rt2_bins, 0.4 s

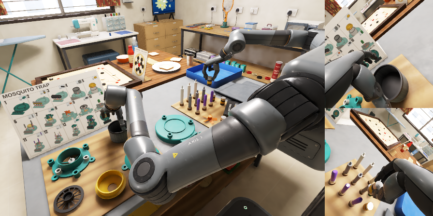R 562 -173 183, 0 0 -100, 96 29 0, 18, tips 17 29 123, 25 64 125, 6 63 125, -13 42 57. L 635 375 98, -1 0 -100, -100 0 1, 96, tips 17 27 115, 31 -119 115, 6 -121 116, -19 -120 113. Base. Camera -22 574 598, 68 -48 -55, -60 -80 -4

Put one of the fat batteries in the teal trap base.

0 85 187 131 127 128 168 246 128 128 128 128 128 128 128 128 128 128 128 128 128 128 128 128 128 128 0 128 128 128 128 128 128 128 128 128 128 128 128 128 128 128
